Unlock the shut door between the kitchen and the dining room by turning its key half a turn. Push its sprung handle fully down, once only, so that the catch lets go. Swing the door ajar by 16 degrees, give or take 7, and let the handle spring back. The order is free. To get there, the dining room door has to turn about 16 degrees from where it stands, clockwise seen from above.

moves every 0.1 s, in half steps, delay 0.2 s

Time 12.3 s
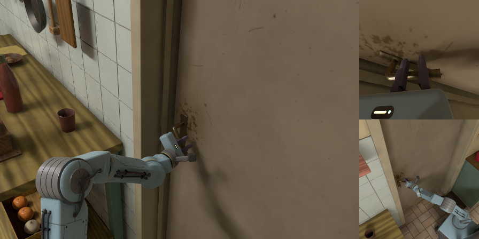C534 R519672467565499576551574457021e441630375

R521534553e522532542
R532532563e530538545
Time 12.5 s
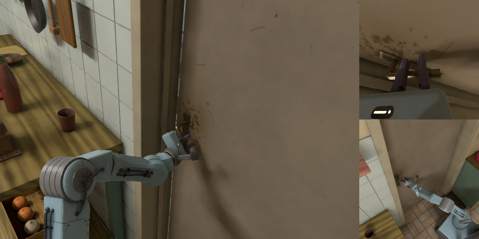C534 R522672469565499576551575457021e442632377

R539530564e533542548
R544522560e537540542
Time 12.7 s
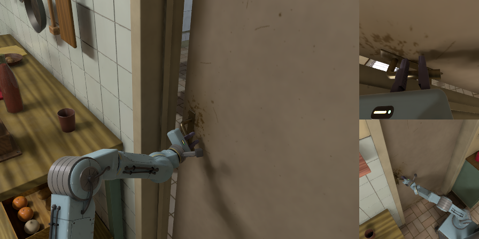C534 R526672474565499576551575457021e445634381

R548512551
R555496540499498501500
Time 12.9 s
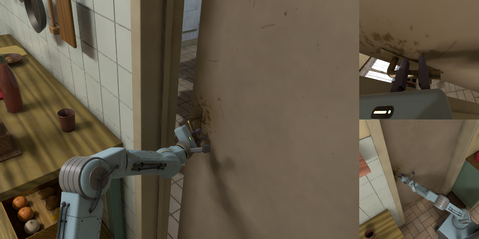C534 R533672480565499576551574457021e449638385

R558476529
R554458518
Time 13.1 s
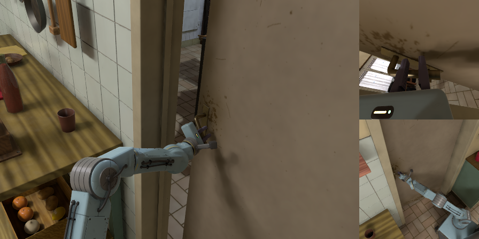C534 R539672485565500576551574457021e454642388

R547456517
R537456518
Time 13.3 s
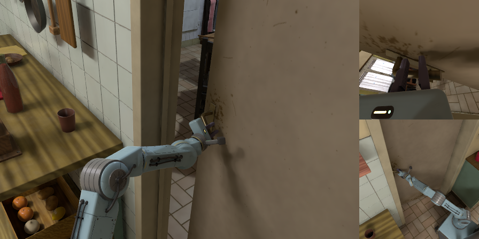C534 R546668487565500576551574457021e459644390

R527458516
R516464512
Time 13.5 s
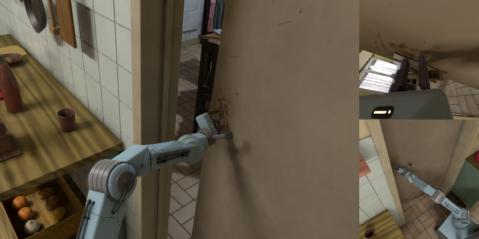C534 R551663488565500576551574457021e464645390

R508470509
R503478506
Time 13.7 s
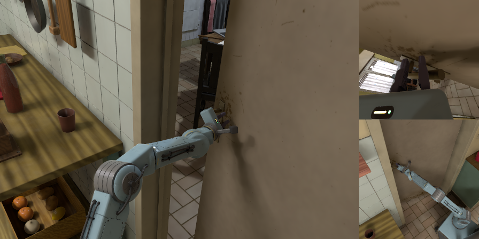C534 R554658490565500576551575457021e468646390

R500488503
R499492501
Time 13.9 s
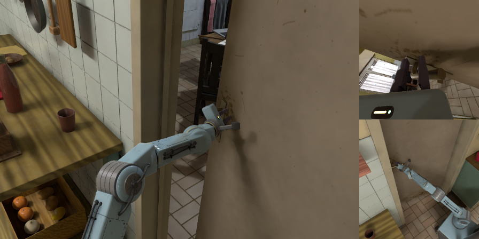C534 R555655490565500576551575457021e469646390

hold
hold
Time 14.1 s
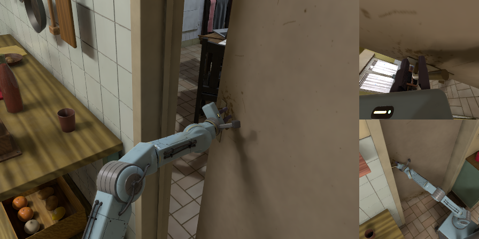C534 R555654491565500576551574457021e470646390

hold
R489496488500500500540
R479492473500500500540
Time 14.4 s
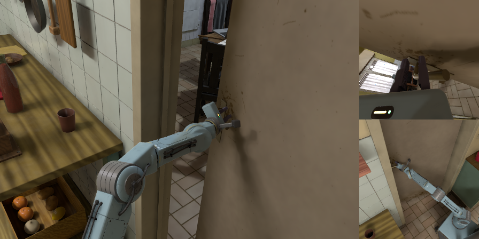C534 R555654491565500576551574457021e470646390

R464490457500500500540
R453494445500500500540
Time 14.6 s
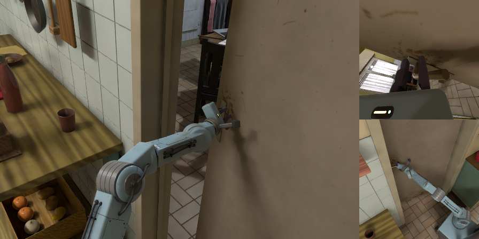C534 R554654489565500576551574457026e467643387

R447496438500500500528e455446447
R451498439e460450447
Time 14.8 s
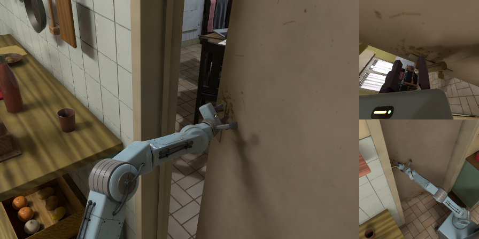C534 R551653485565500576551574457044e465640385

R464500457e471466462
R476500473
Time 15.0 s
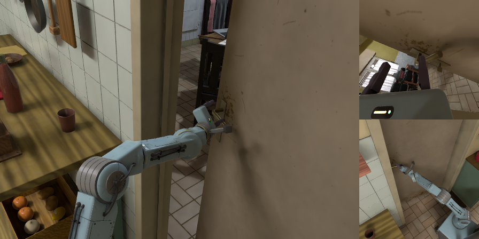C534 R545652478564500577551574457072e459634379

R489502488
R497500497
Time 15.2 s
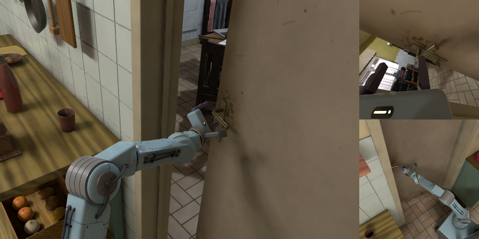C534 R540652473564500577551574457072e456630375

hold
hold
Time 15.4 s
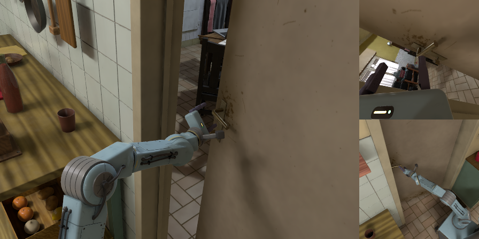C534 R539652471564500577551574457072e455629373

hold
hold
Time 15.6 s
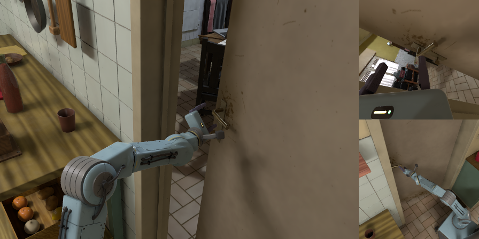C534 R539652472564500576551574457072e455629373

hold
hold
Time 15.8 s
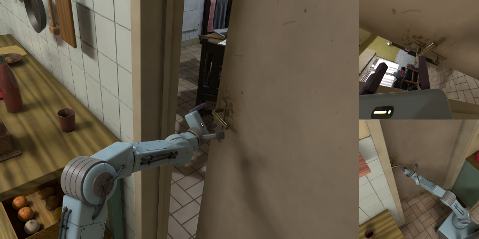C534 R539652472564500576551574457072e455629373

hold
hold
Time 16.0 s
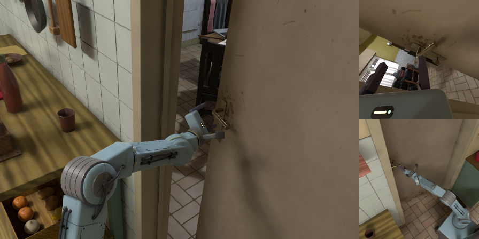C534 R539652472564500576551574457072e455629373

hold
hold
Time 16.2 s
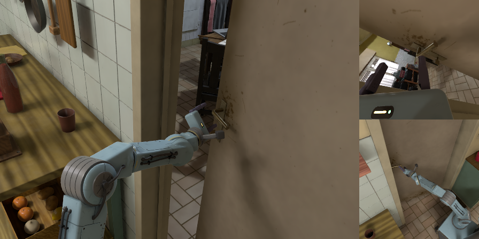C534 R539652472564500576551574457072e455629373

done
